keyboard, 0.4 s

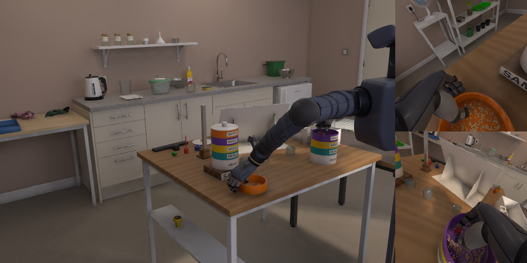R 612 495 1694, -29 95 -13, -55 -5 83, 4, tips 16 32 124, 16 57 126, 7 45 62, -10 43 56, -22 42 51. L 157 627 1376, 0 94 33, 95 -10 29, 35, tips 15 -22 124, 21 -72 126, 4 -72 125, -12 -72 121, -27 -74 109. Base. Camera 654, -1 26 96, 100 4 0

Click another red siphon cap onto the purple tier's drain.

R> a1 f14 x4
